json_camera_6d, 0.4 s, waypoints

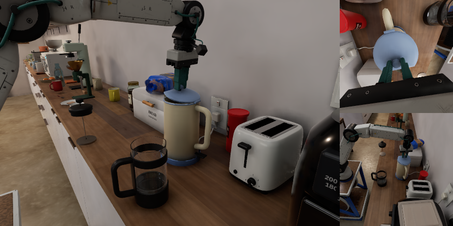R 37 -95 733, -7 91 41, -67 27 -70, 23. Camera 436, -2 -94 -34
{"arm": {"position": [0.037, -0.095, 0.733], "rotation": [0.743, 0.321, -0.587, -0.666, 0.266, -0.698], "gripper": 0.023}}

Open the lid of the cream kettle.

{"arm": {"position": [0.038, -0.097, 0.731], "rotation": [0.743, 0.328, -0.584, -0.666, 0.265, -0.698], "gripper": 0.015}}
